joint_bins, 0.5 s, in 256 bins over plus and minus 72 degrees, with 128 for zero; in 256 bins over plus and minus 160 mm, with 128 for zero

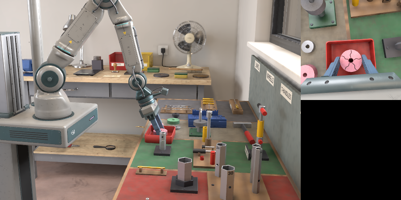R joints -23 31 -8 136 7 -10 6, 483 97 36, 41 2 -91, 6 -100 0, 58. Torso joints 563. Base. Camera 755 -1314 522, -21 95 -24, 98 22 0

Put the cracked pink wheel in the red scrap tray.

129 131 129 127 128 125 128 111 128 128 128 128
